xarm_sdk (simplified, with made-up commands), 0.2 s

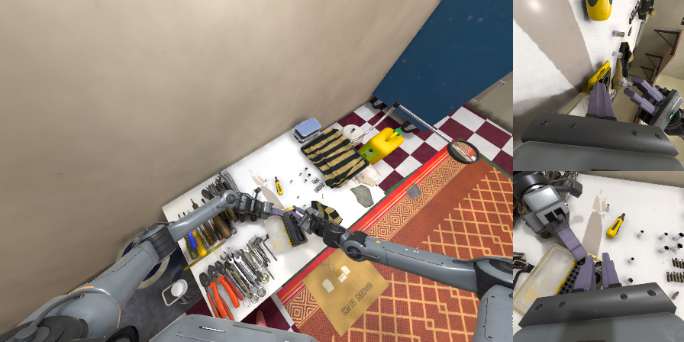R 401 -143 86, 48 57 -67, 84 -51 17, 16. L 391 -86 35, 2 -87 -49, 1 -49 87, 0. Base. Camera 220 8 881, 41 6 -91, 14 -99 0
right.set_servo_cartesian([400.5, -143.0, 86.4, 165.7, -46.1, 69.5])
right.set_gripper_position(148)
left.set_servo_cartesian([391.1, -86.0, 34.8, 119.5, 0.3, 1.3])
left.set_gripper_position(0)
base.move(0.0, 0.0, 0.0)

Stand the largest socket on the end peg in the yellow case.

right.set_servo_cartesian([388.8, -124.5, 81.4, 165.7, -46.1, 69.4])
right.set_gripper_position(2)
left.set_servo_cartesian([388.4, -82.5, 26.2, 120.9, 0.1, 1.4])
left.set_gripper_position(2)
